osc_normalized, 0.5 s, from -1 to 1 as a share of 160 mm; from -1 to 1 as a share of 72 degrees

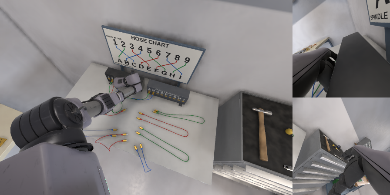R 405 -312 295, 48 -16 -86, 87 20 44, 96, tips 15 -12 123, 26 105 124, 5 106 125, -16 106 122, -40 102 103. L 258 670 44, -9 29 -95, 86 -46 -23, 0, tips 8 -38 107, 22 -55 110, 5 -45 63, -12 -43 56, -28 -40 51. Base. Head 62 62. Camera 190 56 895, 22 41 -88, 88 -47 0

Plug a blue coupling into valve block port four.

[0.000, 0.000, 0.000, 0.000, 0.000, 0.000, -1.00, 0.000, 0.000, 0.000, 0.000, 0.000, 0.000, 0.000, 0.000, 0.000, 0.000, 0.000, 0.000, 0.000, 0.000, 0.000, -0.059, -0.038, -0.023, 0.000, 0.000, 0.000, 1.00, 0.000, 0.000, 0.000, 0.000, 0.000, 0.000, 0.000, 0.000, 0.000, 0.000, 0.000, 0.000, 0.000, 0.000, 0.000, 0.002, 0.001, -0.001, 0.000, 0.000]
